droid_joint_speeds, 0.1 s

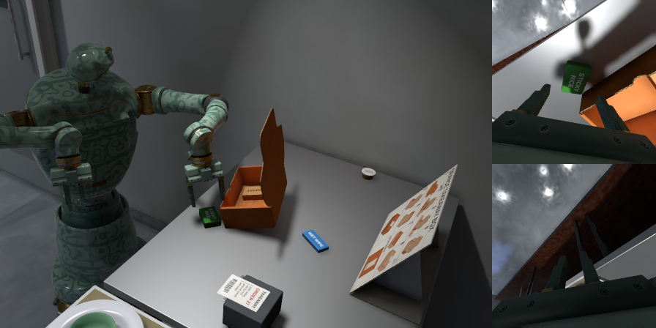R joints 138 41 -107 123 120 -99 122, 507 -175 97, 37 -9 -92, 22 97 0, 26. L joints 117 34 -92 82 117 -100 64, 662 191 80, 31 -1 -95, 26 96 8, 86. Torso joints 177. Base. Camera 1673 -430 980, -67 51 -54, 57 82 6

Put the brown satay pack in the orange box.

[0.10, 0.10, 0.00, 0.19, 0.03, -0.02, 0.10, 0.76, 0.50, 0.00, -0.06, 0.28, 0.23, -0.46, 0.43, 0.21, 0.002, 0.003, 0.000, 0.00]
